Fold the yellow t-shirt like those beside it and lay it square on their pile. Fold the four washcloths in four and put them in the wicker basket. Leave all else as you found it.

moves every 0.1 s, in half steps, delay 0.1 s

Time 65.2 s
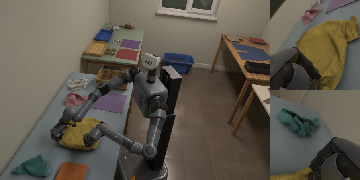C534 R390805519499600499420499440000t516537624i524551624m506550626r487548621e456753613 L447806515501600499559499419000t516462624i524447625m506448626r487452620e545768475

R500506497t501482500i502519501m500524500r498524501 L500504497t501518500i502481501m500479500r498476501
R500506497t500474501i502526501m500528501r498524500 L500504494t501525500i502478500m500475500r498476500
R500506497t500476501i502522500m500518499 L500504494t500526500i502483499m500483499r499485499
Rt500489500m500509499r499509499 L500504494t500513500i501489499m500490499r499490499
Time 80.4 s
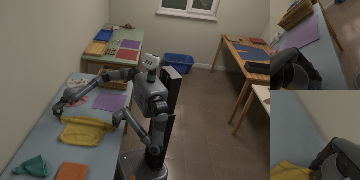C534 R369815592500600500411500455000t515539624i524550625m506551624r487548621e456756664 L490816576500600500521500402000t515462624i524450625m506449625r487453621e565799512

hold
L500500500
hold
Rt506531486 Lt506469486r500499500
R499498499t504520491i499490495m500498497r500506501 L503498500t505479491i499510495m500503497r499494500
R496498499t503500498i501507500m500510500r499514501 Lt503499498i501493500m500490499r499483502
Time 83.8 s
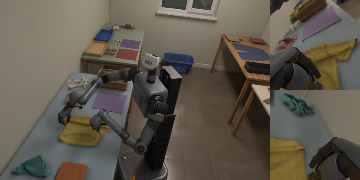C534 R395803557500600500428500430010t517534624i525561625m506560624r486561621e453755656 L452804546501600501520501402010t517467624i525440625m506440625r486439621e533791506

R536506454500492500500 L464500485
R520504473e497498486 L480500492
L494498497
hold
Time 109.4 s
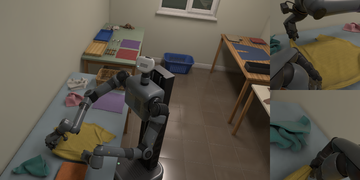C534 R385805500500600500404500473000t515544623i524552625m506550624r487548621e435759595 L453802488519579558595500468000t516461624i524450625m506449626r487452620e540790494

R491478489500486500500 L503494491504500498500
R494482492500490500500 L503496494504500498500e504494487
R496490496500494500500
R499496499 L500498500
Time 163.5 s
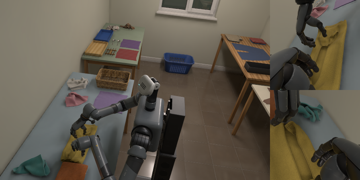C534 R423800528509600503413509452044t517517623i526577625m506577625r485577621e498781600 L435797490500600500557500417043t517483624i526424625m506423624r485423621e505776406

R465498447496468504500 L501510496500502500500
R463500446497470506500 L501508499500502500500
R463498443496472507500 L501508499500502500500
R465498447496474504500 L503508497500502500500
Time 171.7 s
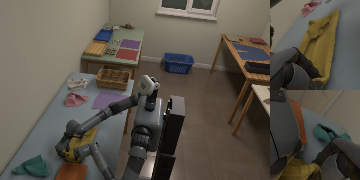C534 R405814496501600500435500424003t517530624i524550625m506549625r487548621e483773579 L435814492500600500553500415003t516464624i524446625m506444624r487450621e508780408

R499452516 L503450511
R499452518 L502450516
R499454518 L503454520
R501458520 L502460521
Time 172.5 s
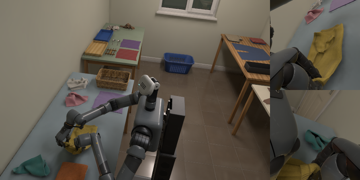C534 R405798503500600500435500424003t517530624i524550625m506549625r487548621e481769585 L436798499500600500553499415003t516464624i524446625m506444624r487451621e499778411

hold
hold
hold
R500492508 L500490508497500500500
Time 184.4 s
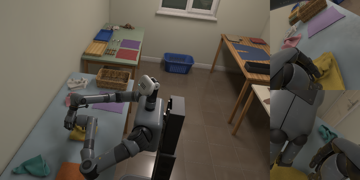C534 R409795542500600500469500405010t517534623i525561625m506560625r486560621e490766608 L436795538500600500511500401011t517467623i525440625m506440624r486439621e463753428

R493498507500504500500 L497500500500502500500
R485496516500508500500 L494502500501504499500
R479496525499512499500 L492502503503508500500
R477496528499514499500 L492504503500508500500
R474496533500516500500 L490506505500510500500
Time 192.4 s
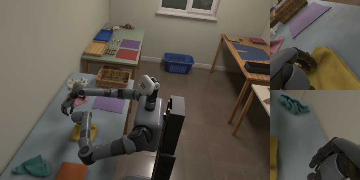C534 R394792577500600500425500433010t517534623i525561625m506560625r486560621e495763616 L430811554498599487485487402079t517501624i528405625m506405624r483405621e455754455

L507502534496500502500
L505502532494500500500
L505500530
L505498527
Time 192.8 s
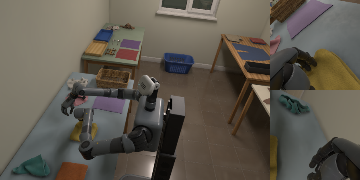C534 R394792577500600500426500433010t517534623i525561625m506560625r486560621e495763616 L431811561497598483486483403079t517501624i528405625m506405624r483405621e455753464

L505498524
L503498523
L503498520
L503498517
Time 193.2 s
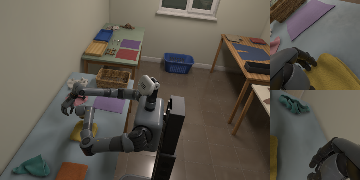C534 R394792577500600500426500433010t517534623i525561625m506560625r486560621e495763616 L431811567497598483486483403079t517501624i528405625m506405624r483405621e455753468

L502498513
L500498506
hold
hold
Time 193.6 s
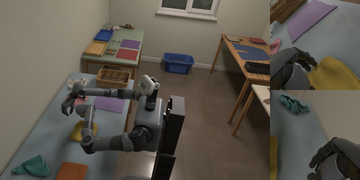C534 R394792577500600500426500433010t517534623i525561625m506560625r486560621e495763616 L432811569497598483486483403079t517501624i528405625m506405624r483405621e455753470

hold
hold
L503478497506500500500t500496500i500504500m500505500r500503500
L503454494513500498500t500490500i499510500m500510500r501509500e493488469
L502440486520500497500t500488500i499512500m500512500r501511500
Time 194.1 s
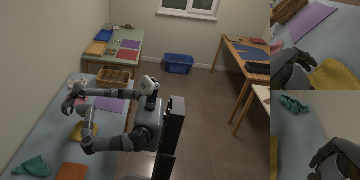C534 R394792577500600499425500433010t517534623i525561625m506560625r486560621e495763616 L432806569498599488486487402070t517497624i528410625m506410624r483409621e455752467

L505440480521500495500t500489500i499511500m500511500r501511499
L506454473517498497500t500497500i500501500m500501500
L508472466510496498500t500488499i500506500m500503500r500505500
L511484453504494498500t500498500i500503500m500503500
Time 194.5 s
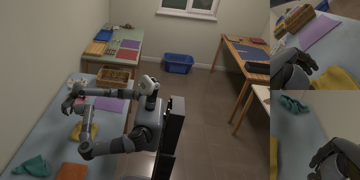C534 R394792577500600499426500433010t517534623i525561625m506560625r486560621e495763616 L433796563499600500487500401052t517486624i527418625m506418624r484420621e455752455

L514488439500494500500t500498500m500502500
L516490425499494499500t500502500m500502500
L517492415499494499500
L516496410
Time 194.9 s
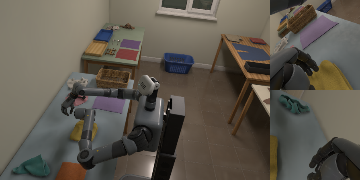C534 R394792577500600499426500433010t517534623i525561625m506560625r486560621e495763616 L437794548500600500491500400046t517484623i526421625m506421625r485421621e458752439

L516498410499496499500e532486414
L515498420
L514500436500498500500
L507500463
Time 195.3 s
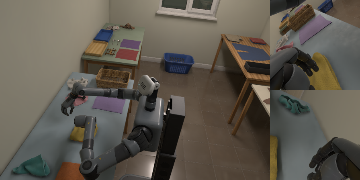C534 R394792577500600499426500433010t517534623i525561625m506560625r486560621e495763616 L440794531499600501494501400046t517485623i526421625m506422625r485421621e465750423

hold
L500500500499500499500
hold
R503500497t500497500i500502500m500503500r500503500 Lt500503500i500498500m500497500r500497500
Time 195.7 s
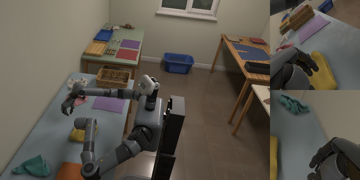C534 R394792577500600499426500433010t517534623i525561625m506560625r486560621e495763616 L441794530500600500494500400046t517485623i526421625m506422625r485421621e466750421

R507500481500494500500t500492500i501507500m500508500r499508500 L500500500
R513500466500488500500t500487500i501513500m500512500r499512500 L499500501i500498500r500498500
R517502453500482500500t500484500i502516500m500516500r499515500 L497502503500502500500
R521504443500476500500t500486500i501513500m500514500 L497504506
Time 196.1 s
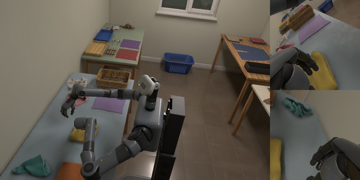C534 R397793570500600500431500428035t517521624i526573625m506573625r485573621e495764615 L440794530500600500493500400051t517487623i527419625m506419625r484419621e466750422

R524506437500472500500r499509500 L499508507500502500500
R525508436500470500500 L497510509500504500500
R524510440500470500500 L497514509
R524512440500468500500i500501500 L499516510499502499500
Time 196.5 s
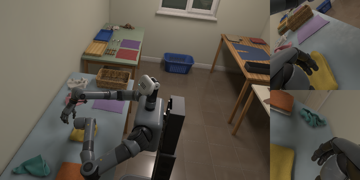C534 R402794557500600500448500414052t517513624i527580625m506581625r484581621e493765612 L440796532500600500491500400052t517487623i527419625m506419625r484419621e465751424

R523514447500466500500 L499520510499502499500
R521518451500468500500 L499520510500504500500
R519526460500474500500 L499526510
R517536467500480500500 L500532511
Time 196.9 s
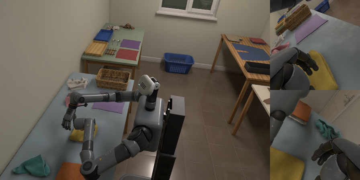C534 R406799546499600501469500405052t517512624i527581625m506581625r484581621e491766607 L439801534501600499489499401052t517487623i527419625m506419625r484419621e464753427

R516544474499484499500 L500536511
R515550478499486499500 L500538511
R509546484500488500500 L502536510
R507538490500492500500 L500530506
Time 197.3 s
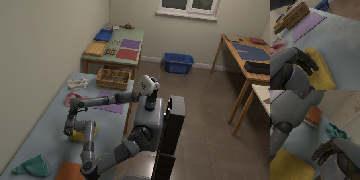C534 R409809542500600500480500402052t517512624i527581625m506581625r484581621e491770604 L439809536501600499489499401052t517487623i527419625m506419625r484419621e464757429

R503522494500496500500 L500518503
R501508499500498500500
hold
hold
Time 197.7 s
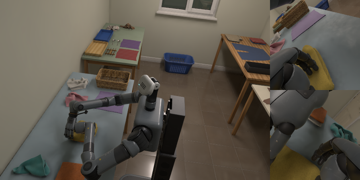C534 R410811541500600500482500402052t517512624i527581625m506581625r484581621e491770604 L439811536500600499489500401052t517487623i527419625m506419625r484419621e465758430

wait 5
R500504500 L500504500
R501512499 L499514499501500501500
R500518497 L500520497
R500520497 L500522497
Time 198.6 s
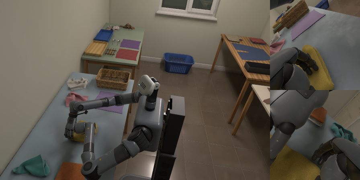C534 R410813541500600500482500402052t517512624i527581625m506581625r484581621e491771603 L439813536500600500489500401052t517487623i527419625m506419625r484419621e465759429

R500518497 L501522499
R501520496 L501522499
R501516499 L500520500
R500512500 L500514500
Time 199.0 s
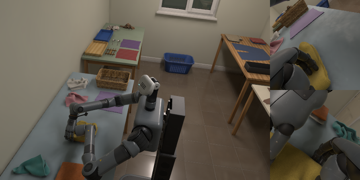C534 R410817540500600500482500402053t517511624i527581625m506581625r484581621e491772602 L439817536500600500489500401052t517487623i527419625m506419624r484419621e466761430

hold
hold
R499506501t501502500 Li500499500
hold
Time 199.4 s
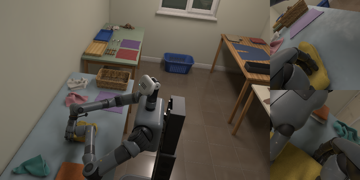C534 R410817540500600501482501402054t517511624i527581625m506581625r484581621e491772602 L439818536499600501489501401052t517487623i527419625m506419624r484419621e466761429

Rt500503501 L500508497m500500501
hold
Rt501503500 Li500499500
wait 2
R500508500t501503500
hold
Li500499500
Rt501504500 Lr500500499
Rt500506500i500495500m500494500r500495500 Lt500495500i500505500m500505500r500505500
hold
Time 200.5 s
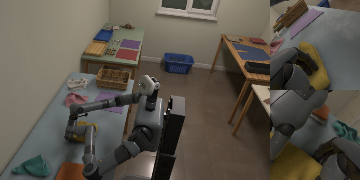C534 R410817540500600501482501402053t517512624i527581625m506581625r484581621e491772602 L439818536499600501489501401052t517487623i527419625m506419625r484419621e466761429

R500506500i500495500m500494500r500495500 Lt500495500i500505500m500505500r500505500
Ri499494500m500494500r500495500 Lt500496500i500505500m500505500r500505500
Ri499494500m500494500r500495500 Lt500496500i500505500m500505500r500505500
Rt501505500i499494500m500494500r500495500 Li500505500m500505500r500505500
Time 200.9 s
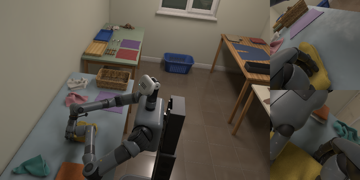C534 R410817540500600501482501402043t516514624i526573625m506573625r485574621e491772602 L439818536499600501489501401040t517481623i526425625m506424624r485426621e466761429

Ri499494500m500494500r500495500 Lt500496500i500505500m500505500r500505500
Rt500506500i499494500m500494500r500495500 Lt500496500i500505500m500504500r500505500
Rt500506500i499494500m500494500r500495500 L500510497t500496500i500505500m500504500r500505500
Rt500507500i499493500m500494500r500494500 Lt500496500i500505500m500504500r500505500
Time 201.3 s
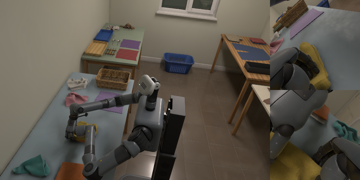C534 R410817540500600501482501402034t516515624i525566625m506565625r486568621e491772602 L439818536499600501489501401032t517478624i526429625m506429624r485432621e466761429

Rt501507500i499493500m500494500r500494500 Lt500496500i499505500m500504501r500505500
Rt501508499i499492499m500493499r501494500 L498510496t500495500i499506500m500504501r500505500
Rt501509499i499492499m500493499r501494500 Lt500495500i499506500m500504501r500505500
Ri499493499m500494499r501494500 Lt500495500i499507500m500505500r500505500
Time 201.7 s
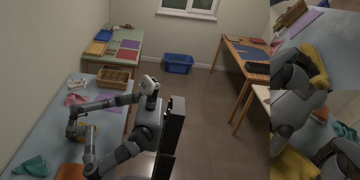C534 R410817540500600501482501402023t516519624i524558625m506558625r486561621e491772602 L439818536499600501489501401023t516474624i525434625m506434625r486437621e466761429

Rt501502500i499494500m500495500r501494500 L498510496t500495500i499507500m500505500r500505500
Ri499494500m500495500r501494500 Lt501494500i499508499m500505500r500506500
Ri499493499m500494500r501494500 L498510496t501494500i499509499m500505500r501506500
Rm500494499r501494499 Lt501493499i500504499m500505500r501506500
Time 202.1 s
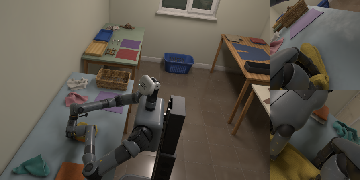C534 R410817540500600501482501402016t516520624i524552625m506552625r487553622e491772602 L439818536499600501489501401014t516470624i525440626m506439625r487443622e466761429

Rt501517498i499492497m500496498 Lt501492499m500505500r501506499
Rt502529493i499487494m500494496 Lt501496499m500505500r501507499
Rt504537488i499482491m500492495 Lm500506499
R499508501r500499500 Lt501495499i500503499m500501499r500501499
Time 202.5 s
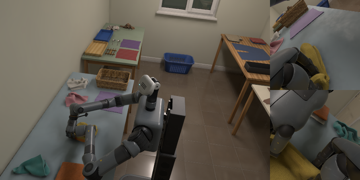C534 R410817540500600501482501402007t516526623i524548624m506549624r487548621e491772602 L439817536499600501489501401010t516469625i525441625m506444625r487449622e466761430

Rm500491496 Lt502483495i499508497m500503498
Rt504532489 Lt503472490i499514495m500506497
Rm500490495 Lt505467486i499517493m500509496
Rm500489495
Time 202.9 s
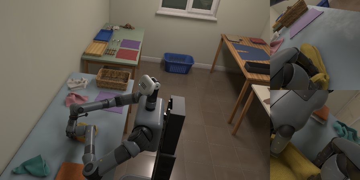C534 R410817540500600501482501402006t516527623i524548624m506549625r487548621e491772602 L439818536499600501489501401004t516465624i524444624m506444624r487448621e466761430

R499506501t504532488
Li499516493
Rt504533488 Lr500502500
hold
R499508501 Lm500510496
L500510497
Lt505470486
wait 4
Lt505470487
R499506501
hold
hold
R499508501 Li499517493r500502499
L501508499
hold
Lt505469486m500511495
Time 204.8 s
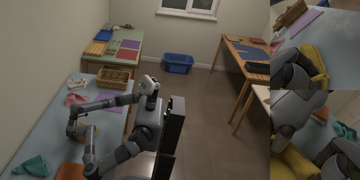C534 R410817540500600501482500402005t516527623i524548624m506549625r487548621e492772602 L439818536499600501489501401004t515464624i524444625m506443625r487449621e466761429

hold
hold
L499510499
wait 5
R497498503 L501500499
R497488503 L500488500
R497476506 L500476503
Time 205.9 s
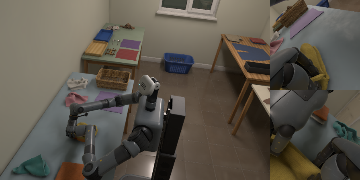C534 R410816540500600500482500402005t516527623i524548624m506549626r487548621e491772603 L439817536500600500489500401003t515464624i524444625m506443625r487449621e466761429

R497466506 L502466504499500499500
R500460506 L503458506499500499500
R502456507 L502456507
R500454511499498499500 L500454508499500499500
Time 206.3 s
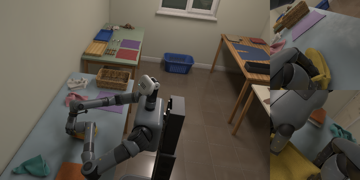C534 R410808542500600500482500402005t516527623i524548624m506549626r487548621e491770604 L439808537500600500489500401003t515464624i524444625m506443625r487448622e464758430

R500452511 L502452510
R502452510500500500500 L503452511
R502452513 L502452513
R502452513 L502454513
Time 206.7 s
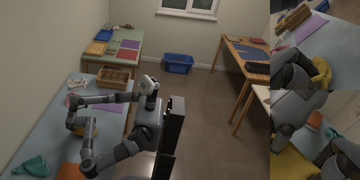C534 R410798544500600500482500402005t516527623i524548624m506549626r487548621e490766607 L440798540501600499489499401003t515464624i524444625m506443625r487448622e462754432

R502454513 L502458513
R500458511 L502462513
R500464511 L503464511
R502470510 L503470508
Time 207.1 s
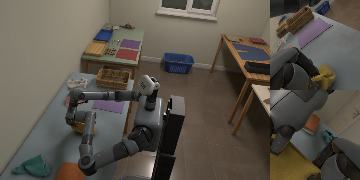C534 R410789547500600500482500402005t516527623i524548624m506549626r487548621e489763609 L440789542501600499489499401003t515464624i524444625m506443625r487448622e459751434

R502476507 L503476508
R500486506 L500488506
R500494503
L500500500
